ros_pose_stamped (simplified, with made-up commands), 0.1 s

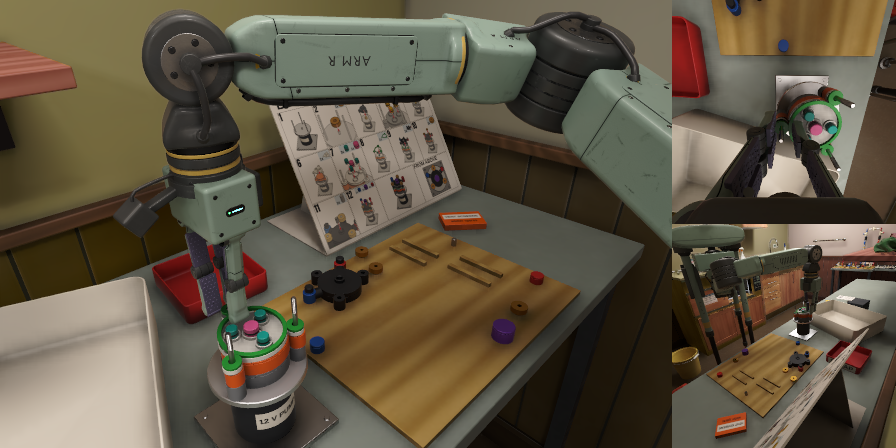R 611 320 936, 0 0 -100, -93 -37 0, 20. Base. Camera 200 349 1237, 83 -31 -47, -36 -93 -2
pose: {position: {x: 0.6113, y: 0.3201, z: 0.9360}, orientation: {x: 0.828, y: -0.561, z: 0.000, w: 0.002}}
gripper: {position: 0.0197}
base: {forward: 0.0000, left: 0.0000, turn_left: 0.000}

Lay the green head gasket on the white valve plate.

pose: {position: {x: 0.6112, y: 0.3200, z: 0.9334}, orientation: {x: 0.828, y: -0.561, z: 0.000, w: 0.002}}
gripper: {position: 0.0184}
